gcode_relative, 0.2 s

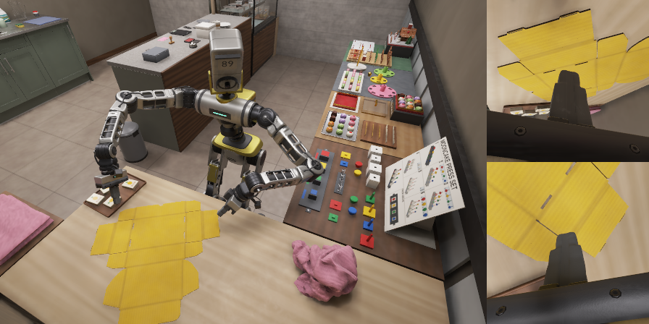R 630 -198 977, 39 27 -88, 92 -7 39, 0. L 475 205 953, 38 -52 -76, 92 22 31, 0. Base. Camera 943 540 1780, -65 -32 -69, -45 89 0

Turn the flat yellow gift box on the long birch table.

T2 G91 G1 X5.5 Y-24.8 Z3.0 A3.3 B0.4 C-2.1 S0.0
